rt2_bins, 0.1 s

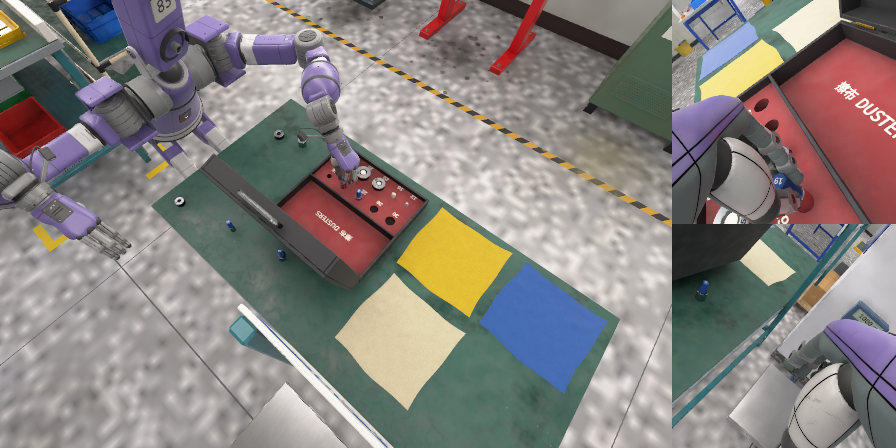R 440 -420 242, 0 0 -100, 98 18 0, 96, tips 15 -12 123, 21 106 124, 4 106 125, -13 107 122. L 680 151 70, 2 -5 -100, -100 7 -3, 4, tips 15 -37 124, 25 -54 126, 6 -58 125, -10 -43 56. Base. Camera 1053 -302 919, -30 33 -89, 75 66 -1

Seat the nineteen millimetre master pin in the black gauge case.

0 128 128 128 128 128 128 0 128 128 128 128 128 128 128 128 128 128 128 128 128 128 127 128 128 128 255 128 128 128 128 128 128 128 128 128 128 128 128 128 128 128
